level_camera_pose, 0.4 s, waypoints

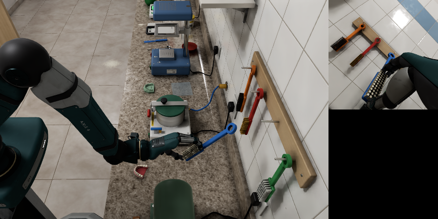R 78 675 461, 78 63 4, 63 -78 7, 67, tips 16 3 124, 21 86 126, 4 85 125. Camera 1032, 0 72 69, 100 1 0
R520669365578563504563422507067t500500500i500500500m500500500

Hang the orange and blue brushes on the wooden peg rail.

R538665361597523499523403508052t501517499i500489500m500495499
